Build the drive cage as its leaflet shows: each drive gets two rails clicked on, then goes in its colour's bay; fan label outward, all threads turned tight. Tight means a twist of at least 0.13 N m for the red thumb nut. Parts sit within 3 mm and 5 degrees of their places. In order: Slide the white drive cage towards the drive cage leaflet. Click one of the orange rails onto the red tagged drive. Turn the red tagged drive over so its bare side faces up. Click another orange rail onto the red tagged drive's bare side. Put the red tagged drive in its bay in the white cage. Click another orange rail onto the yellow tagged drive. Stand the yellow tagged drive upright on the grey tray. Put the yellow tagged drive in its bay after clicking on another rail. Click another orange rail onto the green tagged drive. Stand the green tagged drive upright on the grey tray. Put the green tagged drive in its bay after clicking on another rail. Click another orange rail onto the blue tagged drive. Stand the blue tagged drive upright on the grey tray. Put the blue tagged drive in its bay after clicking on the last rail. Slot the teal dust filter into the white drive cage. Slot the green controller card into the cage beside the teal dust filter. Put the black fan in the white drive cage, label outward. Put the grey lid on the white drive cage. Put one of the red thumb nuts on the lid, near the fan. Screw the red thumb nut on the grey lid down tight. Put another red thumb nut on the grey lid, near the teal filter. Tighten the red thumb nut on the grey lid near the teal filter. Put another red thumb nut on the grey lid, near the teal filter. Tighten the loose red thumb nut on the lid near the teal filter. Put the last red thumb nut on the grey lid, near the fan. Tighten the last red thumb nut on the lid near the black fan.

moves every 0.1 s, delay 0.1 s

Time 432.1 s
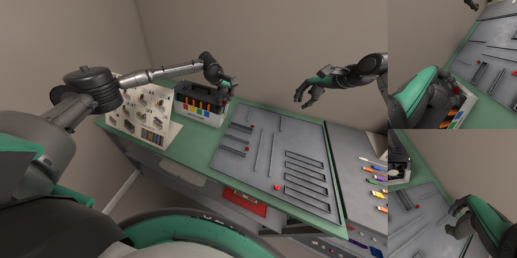C549 R611579356500600500503500600028t515525624i524568625m507568625r490540566l479539560e609561254 L538591374499600500426499433024t515474624i525437625m506436625r490458557l478459552e441540323 E517549

L501500500500446500500i499500500r500501503l500500503
L501500500500442501500m500499500r500500502l500500503e545498499
L501499500500440501500r500500502l500500502
L501499500501442501500t500494500i500504500m500504500r500500504l501501503
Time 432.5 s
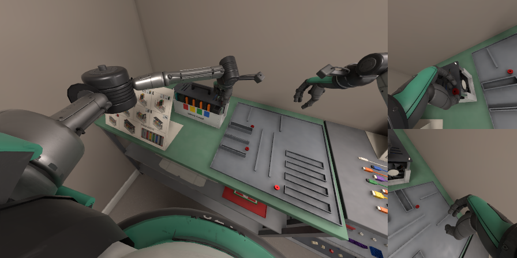C549 R611579356500600500503500600028t515525624i524568625m507568625r490540566l479539560e609561254 L538591374501600499496499400025t515473625i523433625m506434625r490460562l478460557e454540323 E517549

L500502499500449502500t500498499l501501502
L499503499499454502500i500504500e558492481
L499502499499467501500t501500499i500505500m500505500
hold
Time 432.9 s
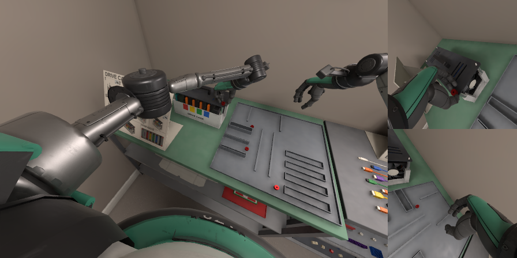C549 R611579356500600500503500600028t515525624i524568625m507568625r490540566l479539560e609561254 L538592375500600500568500426020t515472624i523437625m506438625r490460566l479461560e478539317 E517549

L500499499500509500500t500501500i500505500m500505500
L499499499500530500500i500505500m500505500e461499517
L499500499500542500500i500505500m500500499
L500500499499550500500i500505500m500499500
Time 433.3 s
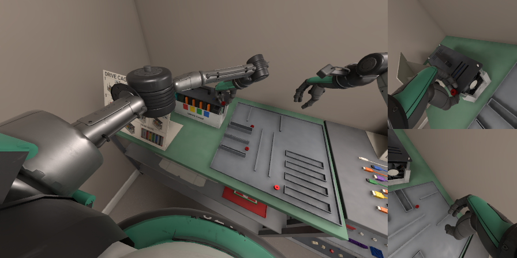C549 R611579356500600500503500600028t515525624i524568625m507568625r490540566l479539560e608561254 L538591375500600500567500426016t515472624i524442625m506442625r490460566l479461560e474538318 E517549

L500501498499556500500i500505500
L500500498499559500500t500496500i500501500m500502500
L500499498499559499500t501492498i499503498m500505498r500500498l500500498
L500499499500555499500t501487497i498506497m500507497r500500497e463500499
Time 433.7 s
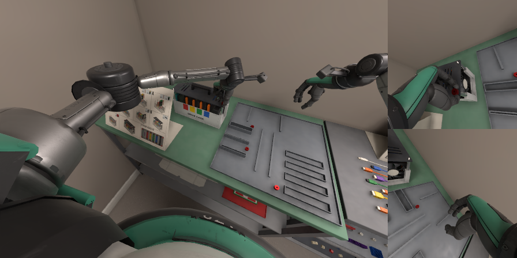C549 R611579356500600500503500600028t515525624i524568625m507568625r490540566l479539560e609561254 L538592374499600500496500400015t515473624i524445626m506441625r490460566l479461560e452539323 E517549

L499499499500550499500i498507497l501500497
L499499500500547499500i498509497m499506498r500500497
L499499500499545499500r500500497l501499497
L498499500499544499500
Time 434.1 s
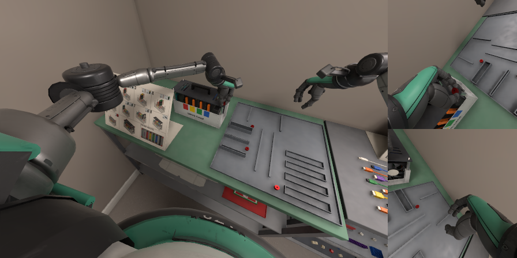C549 R611579356500600500503500600028t515525624i524568625m507568625r490540566l479539560e609561254 L538592374498600500420499440010t516469624i524444626m506444625r490460563l479461557e441539323 E517549

L498499501500545499500t499490497r500500497l500500498
L498499502500546499500i498510496l500500498
L498499501499540499500r500499497l500500498
L498500501499522499500
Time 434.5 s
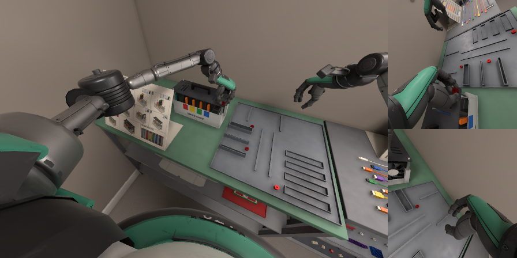C549 R611579356500600500503500600028t515525624i524568625m507568625r490540566l479539560e609561254 L538591374499600501400499504009t516468623i525443626m506445625r490460560l479460554e450543323 E517549

L498499501t498491498r500499498l500499498
hold
Lr500499498
L499500500500500500500
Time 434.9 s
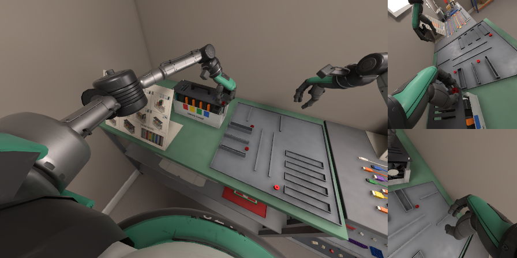C549 R611579356500600500503500600028t515525624i524568625m507568625r490540566l479539560e609561254 L538591373500600500403500523009t516468624i525444626m506445625r490459557l479459552e456543322 E517549

hold
Lr499498499l500499499
hold
L499500500500500500500
hold
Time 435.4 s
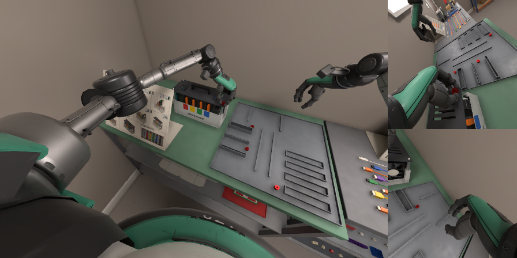C549 R611579356500600500503500600028t515525624i524568625m507568625r490540566l479539560e609561254 L538591373500600501403500523009t515468624i525444626m506445625r490457556l478458551e456543322 E517549

hold
hold
L499499501499499500500t500493498i498508497m500504498
L498499502499495501500t500497499i499503499m500502499
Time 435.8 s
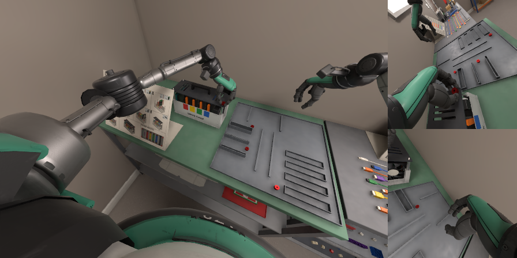C549 R611579356500600500503500600028t515525624i524568625m507568625r490540566l479539560e609561254 L538591373501600501403500523009t515468624i525444626m506445625r490457555l478458550e456543322 E517549

L498498502499480501500t500501500i500499500m500499500
L498498502500463500500t500501500i500499500m500499500
L499498501500455499500t500502500i500499500m500498500
L500498500500455499500t500503500i499499499m500498500
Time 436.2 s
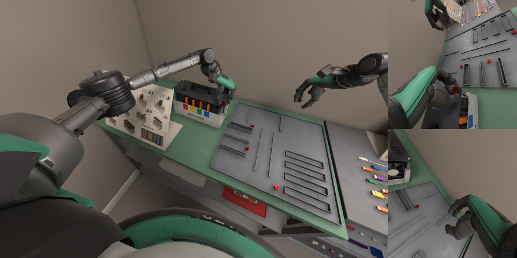C549 R611579356500600500503500600028t515525624i524568625m507568625r490540566l479539560e609561254 L538591374499600500400499494012t515469624i526441626m506443625r490457556l478458550e448543323 E517549

L500498500500456500500t500505500i499496499m500494500r500501501l500500501
L501500499500455500500i499491499m500492500r500502504l500502504
L502500500500454500500t500501500i498491499r500501503l501503504
L501500500500451500500i499496500r500502506l501501503
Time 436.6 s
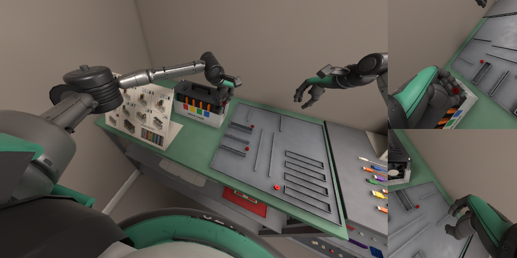C549 R611579356500600500503500600028t515525624i524568625m507568625r490540566l479539560e609561254 L538591374499600500432499427024t515474624i525435625m506436625r490458558l478459553e441540323 E517549

L501499500500446500500m501498500r500501504l501502503
L501500500501442500500i500502500l501502503e544499499
L500500500500440501500r500500502l501501503
L500499500500442501500t500496500i500504500m500505500r500500504l500499503
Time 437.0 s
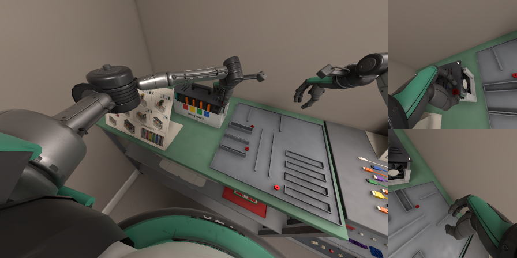C549 R611579356500600500503500600028t515525624i524568625m507568625r490540566l479539560e609561254 L538591375501600500507500400025t515473624i524433625m506434625r490459563l479462557e454541323 E517549

L500501499500449502500t501500500i500504500
L500502499499454502500t500501500i500505500m500505500e558492481
L499502499499467501500i500505500m500505500
Li500505500m500505500
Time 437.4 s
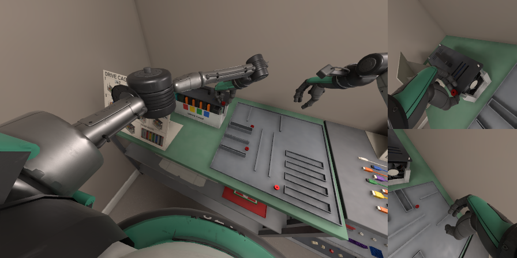C549 R611579356500600500503500600028t515525624i524568625m507568625r490540566l479539560e609561254 L538591375500600500572500431021t515474624i524438625m506439625r490459566l478461559e477539317 E517549

L500499499500509500500i500505500m500505500e489496506
L500500499500530500500i500505500m500505500
L499500498499542500500i500505500m500501499
L500501498499550500500i500505500
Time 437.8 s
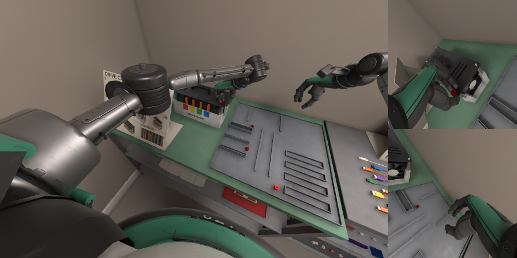C549 R611579356500600500503500600028t515525624i524568625m507568625r490540566l479539560e609561254 L538591375500600501561501421017t515474624i524443625m507443626r490459566l478461559e475538319 E517549

L501500499500556500500t500498500i500502500m500502499
L500500498500559500500t501494499i499502499m500505499r500500499l501500499
L500499498499559499500t501489498i499503498m499506498r500500497l501500497
L500499499499554499500t501487497i498506497m499507497
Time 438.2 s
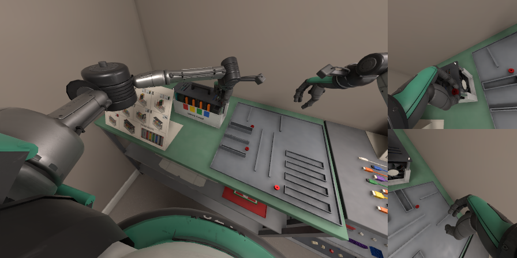C549 R611579356500600500503500600028t515525624i524568625m507568625r490540566l479539560e609561254 L538592374499600500474500404012t515472624i524445626m507445625r490459566l479461559e452539323 E517549

L499499499500549499500t500489497i498507497r500500497e477501498
L499499499500547499500i498509497m500507498r500500497l501500498
L499499500499545499500i498511497l501500498
L499499500499544499500t499491498i498511496m500507497r500500497l500500498
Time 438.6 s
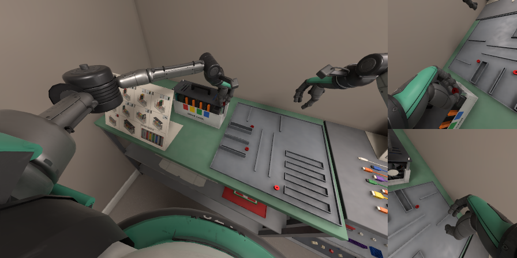C549 R611579356500600500503500600028t515525624i524568625m507568625r490540566l479539560e609561254 L538592374499600501415499447010t516469623i524444626m506446625r490460562l479461556e441540323 E517549

L498499500499545499500r500500497l500500498
L498500501499546500500
L497500500499539500500r500499497l500499498
L497499500499522499500
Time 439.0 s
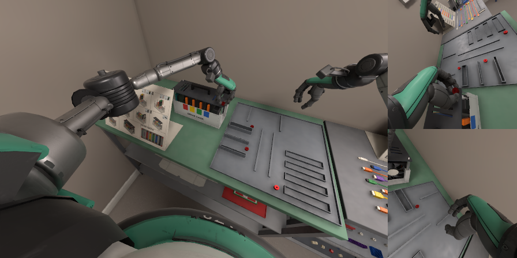C549 R611579356500600500503500600028t515525624i524568625m507568625r490540566l479539560e609561254 L538592374499600501401499511009t516469624i525444626m506447625r490460559l479461553e451543323 E517549

hold
Lt498491497r500499499l500499499
hold
L499499500500500500500
